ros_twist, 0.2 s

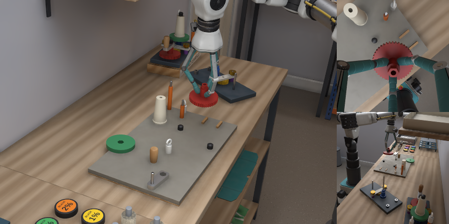R 482 -211 164, 2 -14 -99, -94 -35 3, 18, tips 0 -15 198, 13 7 199, -14 8 199. Base. Camera 60 949 746, 37 -80 -47, -89 -44 6

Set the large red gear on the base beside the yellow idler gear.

twist: {linear: {x: -0.024, y: -0.231, z: 0.023}, angular: {x: 0.12, y: 0.02, z: 0.14}}
gripper: {position: 0.003}
thumb: {thumb_x: 0.000, thumb_y: 0.000, thumb_z: 0.000}
index: {index_x: 0.000, index_y: 0.000, index_z: 0.000}
middle: {middle_x: 0.000, middle_y: 0.000, middle_z: 0.000}
cmd_vel: {linear: {x: 0.000, y: 0.000}, angular: {z: 0.00}}
